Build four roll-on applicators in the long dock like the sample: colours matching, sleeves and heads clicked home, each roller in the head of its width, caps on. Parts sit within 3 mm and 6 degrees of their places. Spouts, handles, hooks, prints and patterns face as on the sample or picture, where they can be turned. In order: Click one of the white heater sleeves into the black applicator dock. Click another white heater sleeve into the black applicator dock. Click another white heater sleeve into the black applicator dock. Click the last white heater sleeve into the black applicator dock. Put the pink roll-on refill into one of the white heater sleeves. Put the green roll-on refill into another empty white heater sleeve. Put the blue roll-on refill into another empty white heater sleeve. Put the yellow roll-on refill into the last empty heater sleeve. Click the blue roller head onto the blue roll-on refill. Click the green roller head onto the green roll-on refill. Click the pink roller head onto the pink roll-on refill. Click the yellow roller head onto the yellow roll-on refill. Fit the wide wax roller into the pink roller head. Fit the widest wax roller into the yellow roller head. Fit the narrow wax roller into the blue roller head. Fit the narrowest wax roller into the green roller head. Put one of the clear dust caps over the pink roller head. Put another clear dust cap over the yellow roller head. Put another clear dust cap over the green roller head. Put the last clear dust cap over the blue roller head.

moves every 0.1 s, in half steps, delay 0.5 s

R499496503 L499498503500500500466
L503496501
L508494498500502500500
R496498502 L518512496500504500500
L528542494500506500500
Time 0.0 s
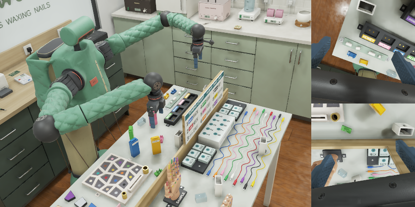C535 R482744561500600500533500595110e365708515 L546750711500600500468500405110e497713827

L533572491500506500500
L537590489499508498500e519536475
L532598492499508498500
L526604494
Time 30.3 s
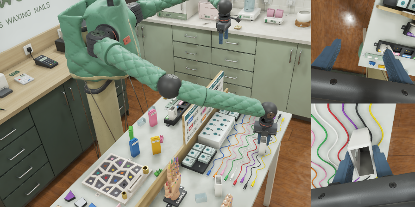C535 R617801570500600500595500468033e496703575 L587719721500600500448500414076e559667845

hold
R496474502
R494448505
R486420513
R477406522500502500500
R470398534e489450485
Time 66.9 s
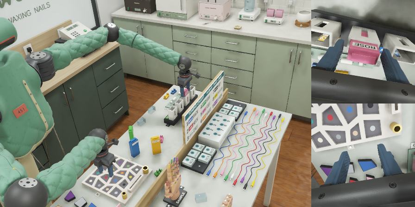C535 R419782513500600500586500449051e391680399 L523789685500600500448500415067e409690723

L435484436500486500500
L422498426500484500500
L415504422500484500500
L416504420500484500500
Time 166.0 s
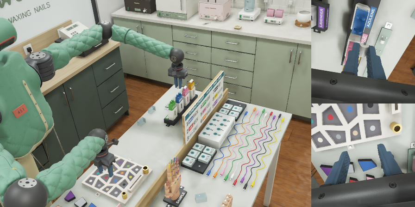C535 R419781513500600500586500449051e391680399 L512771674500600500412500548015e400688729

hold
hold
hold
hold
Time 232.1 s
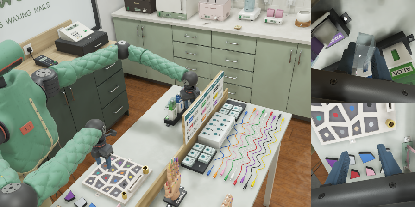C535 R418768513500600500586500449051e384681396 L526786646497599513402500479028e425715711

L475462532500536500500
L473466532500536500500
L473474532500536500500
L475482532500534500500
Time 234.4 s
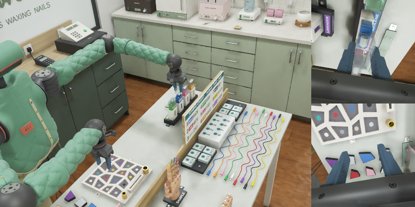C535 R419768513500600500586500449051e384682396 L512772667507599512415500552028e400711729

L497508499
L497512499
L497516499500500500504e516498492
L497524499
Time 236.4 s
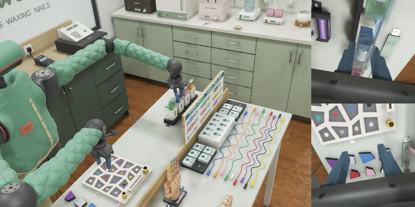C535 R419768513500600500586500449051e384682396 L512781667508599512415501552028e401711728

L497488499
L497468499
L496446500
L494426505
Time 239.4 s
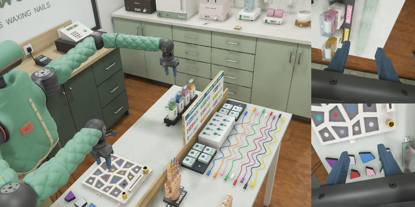C535 R419768513500600500586500449051e384682396 L502759694508599511415500552046e381708738

done
